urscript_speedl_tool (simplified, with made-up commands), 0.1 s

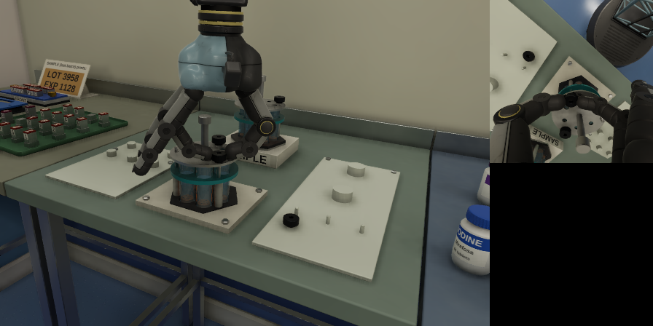R -31 202 520, 0 100 0, -99 0 -17, 17, tips 0 -22 157, 30 110 169, 0 19 159, -30 109 169. Camera 295, 2 37 93, 100 -4 0

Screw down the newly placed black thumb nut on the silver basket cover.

speedl(in_tool([0.001, -0.001, 0.000, 0.01, 0.00, 0.47]), a=5)
rq_move(252)
set_thumb([0.000, 0.000, 0.000])
set_index([0.000, 0.019, -0.011])
set_middle([0.000, 0.000, 0.000])
set_ring([0.000, -0.026, 0.016])
